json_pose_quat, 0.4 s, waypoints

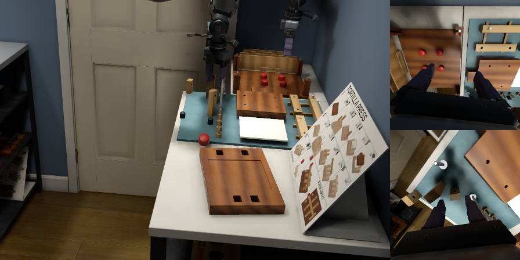R 246 38 107, 0 0 -100, 100 -5 0, 48. L 400 330 201, 0 0 -100, 37 -93 0, 94. Base. Camera 1197 -1431 759, -51 73 -45, 80 60 5
{"right": {"position": [0.246, 0.038, 0.107], "rotation": [0.000, 0.725, 0.689, 0.002], "gripper": 0.048}, "left": {"position": [0.400, 0.330, 0.201], "rotation": [0.001, 0.982, 0.191, -0.001], "gripper": 0.094}, "base": [0.000, 0.000, 0.000]}

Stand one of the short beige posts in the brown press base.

{"right": {"position": [0.247, 0.038, 0.054], "rotation": [0.001, 0.731, 0.683, 0.002]}, "left": {"rotation": [0.000, 0.982, 0.191, -0.001]}}
